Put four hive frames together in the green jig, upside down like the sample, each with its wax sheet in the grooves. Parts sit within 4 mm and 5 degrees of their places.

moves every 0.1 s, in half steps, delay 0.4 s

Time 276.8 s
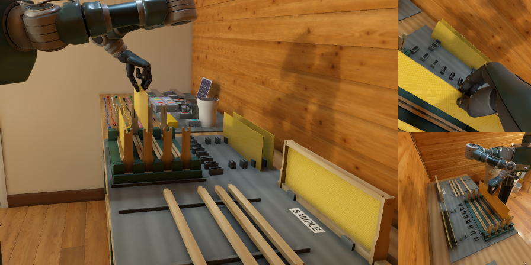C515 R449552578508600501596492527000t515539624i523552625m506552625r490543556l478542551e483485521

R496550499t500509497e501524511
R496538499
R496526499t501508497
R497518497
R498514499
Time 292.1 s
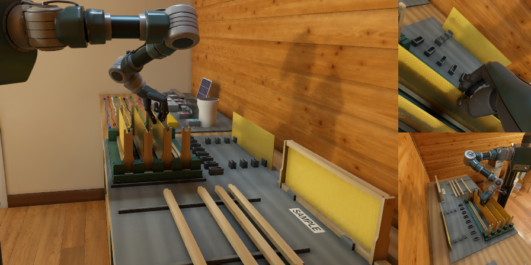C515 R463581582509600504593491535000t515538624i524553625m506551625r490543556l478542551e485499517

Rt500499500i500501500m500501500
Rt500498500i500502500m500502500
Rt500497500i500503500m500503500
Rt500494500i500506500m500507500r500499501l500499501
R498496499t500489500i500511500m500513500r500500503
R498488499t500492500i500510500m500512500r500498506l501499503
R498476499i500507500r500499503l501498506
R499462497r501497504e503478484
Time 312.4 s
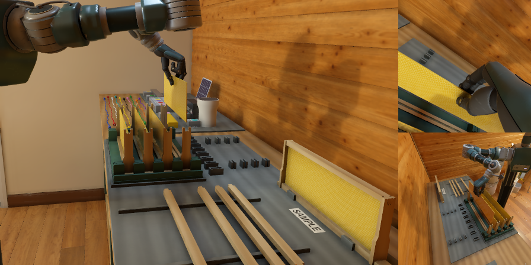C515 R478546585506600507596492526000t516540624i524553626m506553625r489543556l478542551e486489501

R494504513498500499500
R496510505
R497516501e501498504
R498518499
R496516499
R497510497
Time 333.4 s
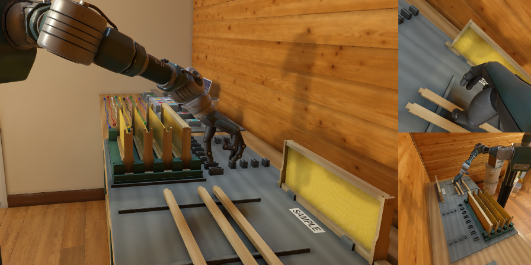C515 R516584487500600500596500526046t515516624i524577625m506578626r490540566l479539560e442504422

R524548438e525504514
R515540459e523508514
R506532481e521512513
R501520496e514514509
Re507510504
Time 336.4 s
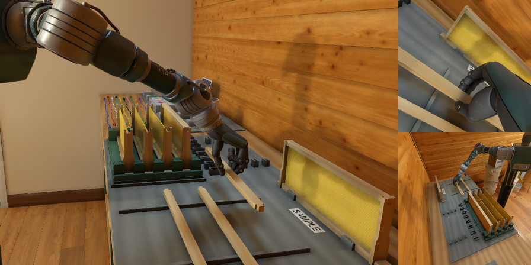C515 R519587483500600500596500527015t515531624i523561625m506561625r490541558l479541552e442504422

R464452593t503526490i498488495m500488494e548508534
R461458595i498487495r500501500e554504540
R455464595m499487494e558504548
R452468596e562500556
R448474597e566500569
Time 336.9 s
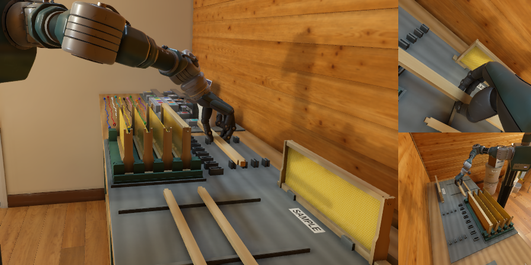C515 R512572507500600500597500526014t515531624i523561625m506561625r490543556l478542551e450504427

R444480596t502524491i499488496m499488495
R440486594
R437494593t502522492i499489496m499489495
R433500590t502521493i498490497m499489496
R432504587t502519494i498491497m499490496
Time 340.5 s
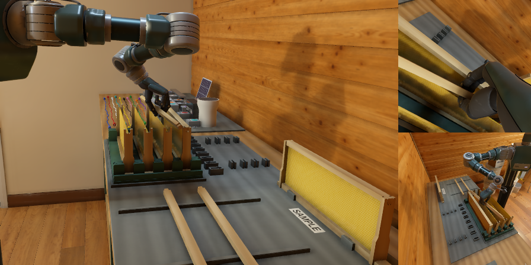C515 R463575583502600500596498529000t516542621i523555624m506554623r490543556l478542551e486503513

Rr500499503l500499503
Rt500498501i500501500m500501500r500499503l500499503
R496496499i499500500m500499500r500499503l500499503
R496488499
R498478499r500499502
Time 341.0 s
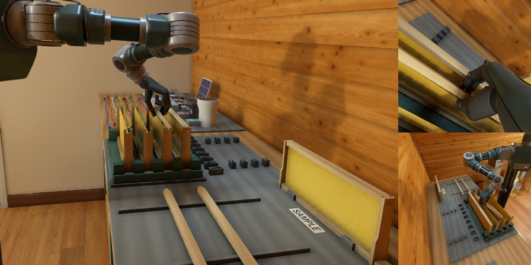C515 R463574583502600500596498528008t515535623i524558625m506558625r490542559l479541554e486503513

R499466497l501500501
R497456497i501500500r500500501
R496460499r500500501
R496472499l500500501
R498486499
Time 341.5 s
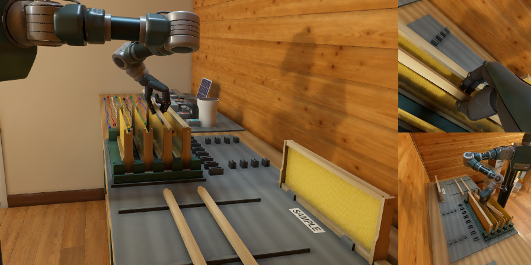C515 R463571583502600500596498528009t515533624i523558625m506558625r490540563l478540557e486503512

hold
R496498499
hold
hold
hold
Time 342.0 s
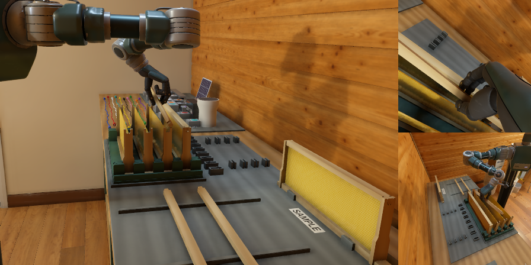C515 R463564583502600500596498529009t515533624i524558625m506557625r490540564l479539558e487500511

R498500499
hold
hold
R496500499
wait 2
R497502501496500499500
R497508501494500498500
R495514503492500498500
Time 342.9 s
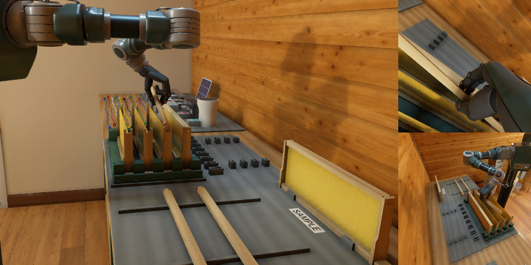C515 R463564583502600500596498528009t515533624i524558625m506557625r490540564l479539558e487500511

R495516503490500497500
R497518501490500497500
R497520501489500496500e496496524
R496520501489500496500
R495518503490500497500
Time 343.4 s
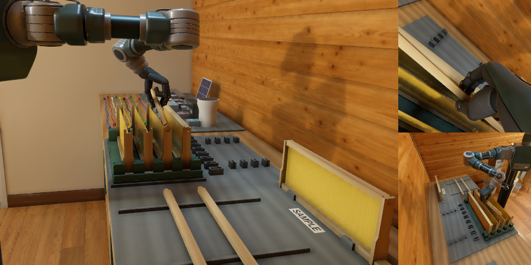C515 R463567584503600496596498529009t515533624i524558625m506557625r490540564l479539558e486501513

R497518501490500499500
R498514499492500498500
R498512499492500498500
R496510499494500498500
R496508499494500498500
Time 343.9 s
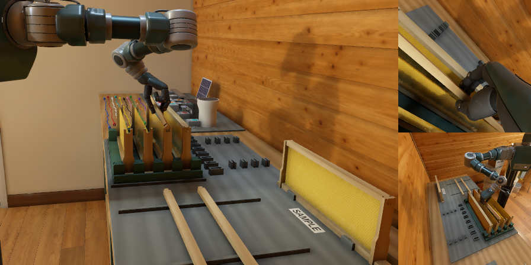C515 R463572584506599486596499529009t515533624i524558625m506557625r490540564l479539558e485501520

R496508499
R498506499498500499500
R498504499498500499500
hold
hold
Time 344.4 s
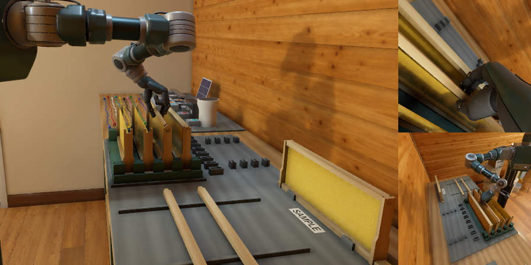C515 R463575584507598480596499529009t515533624i524558625m506557625r490540564l479539558e484502523

Ri500502500m500503500
hold
Rr500500501
R497498497502500501500t500497500i500504500m500504500
R497498497506502502500t500492500i500509500m500509500r500500501l500500501
R497498495510502503500t500489500i500512500m500511500r500500501
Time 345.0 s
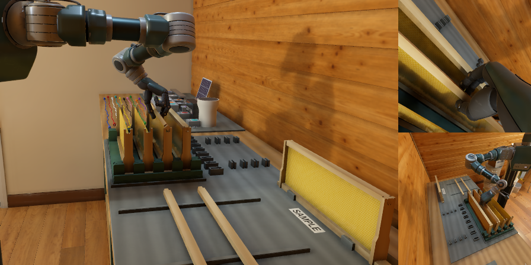C515 R463576584507597479596499529010t515533624i524559625m506558625r490540564l479539558e483503524

R497500495510502503500t500490500m500509500
R497500495511502504500
R497498495511502504500
R498496493511500504500
R496496494511500504500
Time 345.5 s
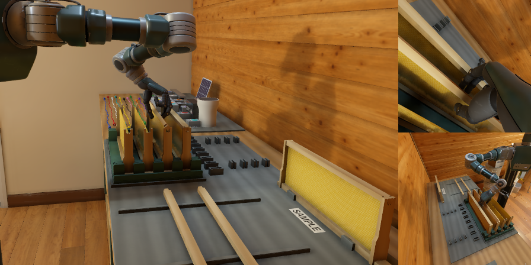C515 R463576583505598483596499528029t515525624i524569625m506569625r490540566l478539559e484503522

R497494495511502504500
R497488495510502501500
R499482496508502501500
R497476495508500502500
R499476497
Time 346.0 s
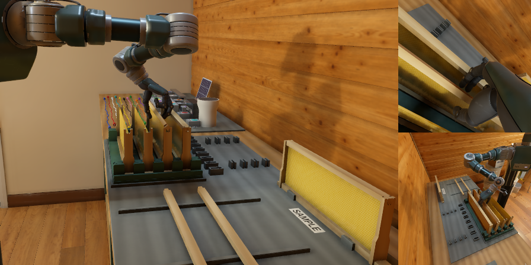C515 R463576583502600493596500527036t515521624i524572625m506572625r490540566l478539559e485504516

R501478498502500501500
R504484501
R508488502
hold
hold
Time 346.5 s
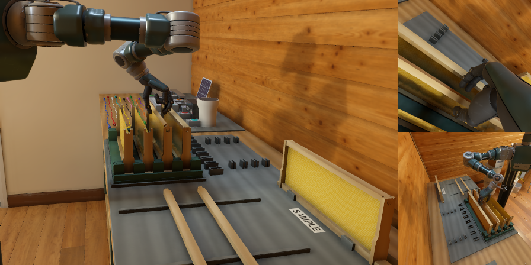C515 R463571582500600500597500526036t515521624i524572625m506572625r490540566l478539559e486503511

hold
R498502499
R502504501
R503506499
R501506498
R498506499e502494501
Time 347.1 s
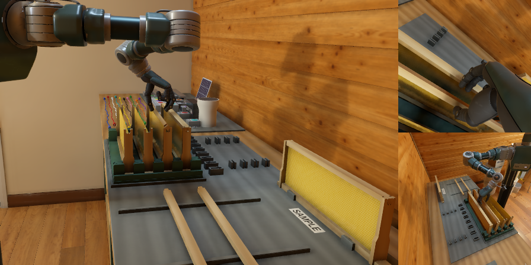C515 R465569583500600500597500526036t515521624i524572625m506572625r490540566l478539559e487502510

R496506499
R496504499
R496504499
R496506499
R494506498
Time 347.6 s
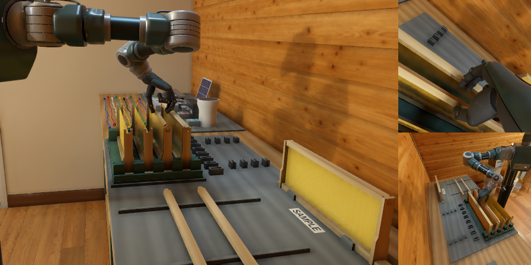C515 R466571583500600500597500526036t515521624i524572625m506572625r490540566l478539559e487502510

R492504498
R492504498
hold
hold
R496498499
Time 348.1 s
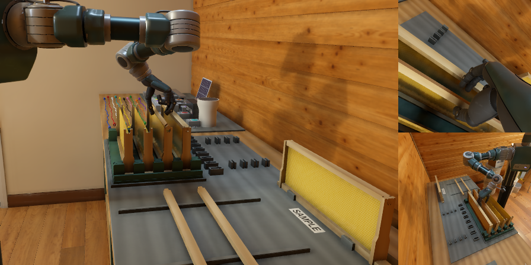C515 R465573583500600500597500526036t515521624i524572625m506572625r490540566l478539559e487502511

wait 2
R496494499
R494490498
R496486499
R500484500
R503486499
R504492499
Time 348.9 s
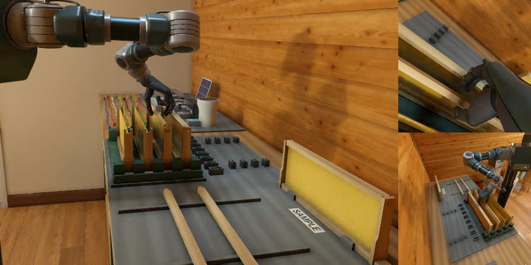C515 R465573583500600500597500526036t515521624i524572625m506572625r490540566l478539559e486502511

R502498501
R500504500
R498506499
R498506499
R498506499
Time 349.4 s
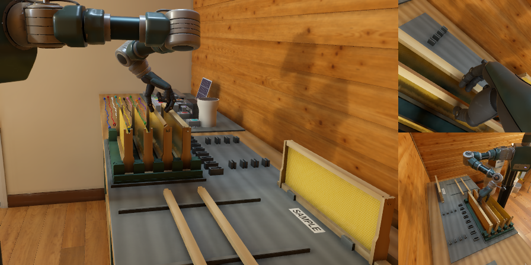C515 R465570583500600500597500526036t515521624i524572625m506572625r490540566l478539559e487501510

R496506499
R496504499t500501500
R498502499
R498502499
hold
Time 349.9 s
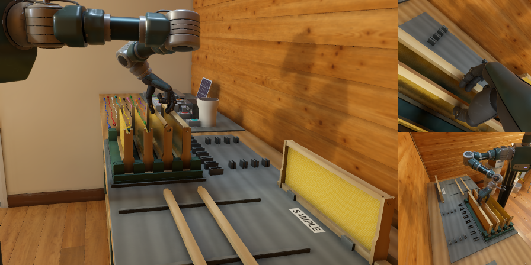C515 R466572583500600500597500526036t515521624i524572625m506572625r490540566l478539559e487502510

hold
hold
R494498498498500508500t500504500i500496500m500497500
R492498498495500517500t500510499i499496500m500495499r500500499
R495498496494500525500t502524493i498489498m500488496r500500497l501500498
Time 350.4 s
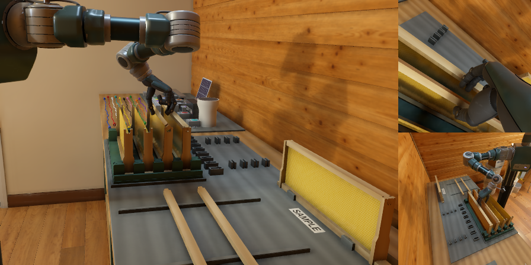C515 R466573583500600500597500526036t515521624i524572625m506572625r490540566l478539559e487502511

R497500497493500529500t504537485i498482495m499482493
R498500499492500533500t500495501i501501500m500502501r500500501l500500501
R498502499491500535500t498483505i501507502m500507503
R498502499492500533500t498479505i501507502m501508503
R498502499493500529500t499490502i500503501m500504501
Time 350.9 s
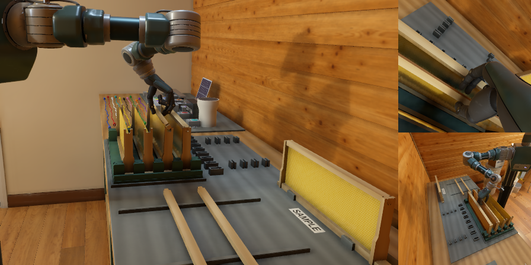C515 R464573582486599496596514526013t516535622i523564624m506564623r490540564l479539558e487502508

R498500499496500520500t500499500m500501500
Ri500499500
Rt500503500
hold
Rt500503500i500496500m500498501
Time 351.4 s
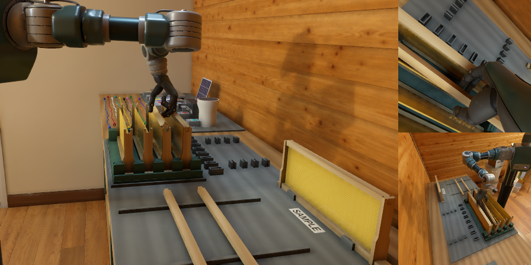C515 R464573582459590489587543523032t515522625i524570626m506569625r490540566l478539560e487502504

Rt500506500i500493500m500496501
R499502497m500495500
R500502500t500506500i500493500m500494500
R500500500t500505500i500493500m500494500
R500500500t500505500i500493500m500495500
R502500501t500505499i500493499m500494499
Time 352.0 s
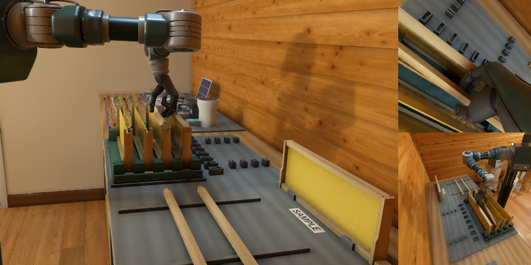C515 R464573582457590489587544523025t515527625i524566626m506566626r490540566l478539560e487502504

Rt500501499i500498499m500494499
R498502499m500495500
Rt500505499i499496499m500500499
Rt501513497i499493498m500498498r500500499l501500498
Rt502519494i498491497m500496497r500500497
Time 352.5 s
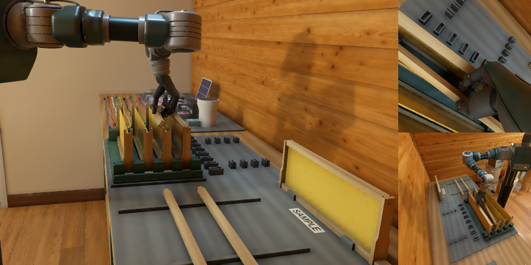C515 R465573583457590489587544523010t515532625i524558626m506558625r490540566l478539560e487502504

Rt502520493i498490496m499493496l501500497
Rm499493497r500500497
Rr500500497l501500498
R496496499i497489496r500500497l501500498
R496488499r500500497l500500498
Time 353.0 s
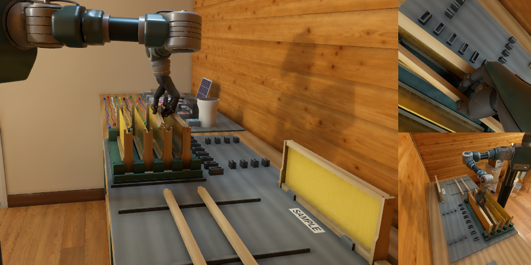C515 R465574583457590489587544523008t515533625i525556626m506556625r490540565l479539558e487502504

R499476497e501488496
R499458496t502518494r500501497l500500498e499482491
R503448490
R516460476l500501498
R530478459499498502500
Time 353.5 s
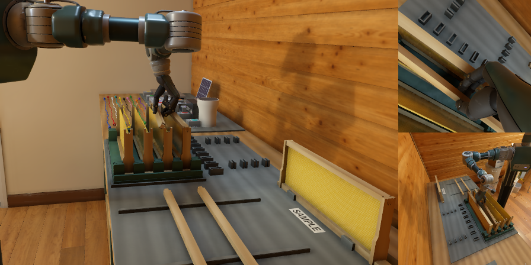C515 R465573583457590489587544523007t515534624i524557626m506555625r490540560l479540555e487502504

R547492439r499501499l500501499
R561496427499498502500
R566500418
R567500416499498502500r500501499l500501499
R567500416
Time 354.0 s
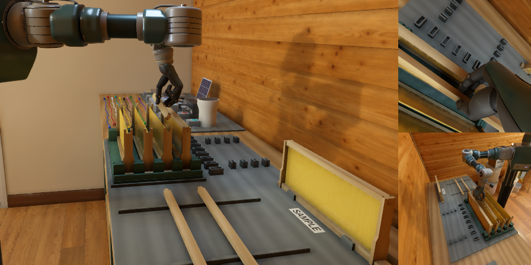C515 R469564578457590488586544523007t514534624i524556626m506556625r491541558l479540552e488499497

R567502416499498502500
R564508413
R560510412499498502500
R556514411499498502500e467510433
R554520410502498501500e467512439
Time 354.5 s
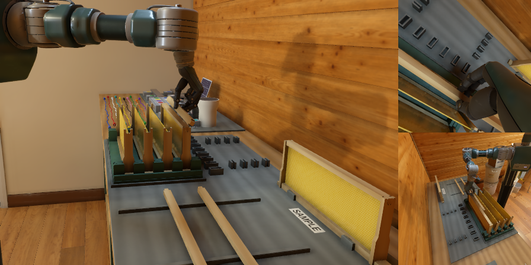C515 R487564557456589488585546525007t514534624i524556626m506556625r490542556l478542551e484501473

R550526409502498501500e467508445
R548528408499498502500e469504452
R544534409499498502500e470504457
R540538408499498502500e474504464
R536542409499498502500
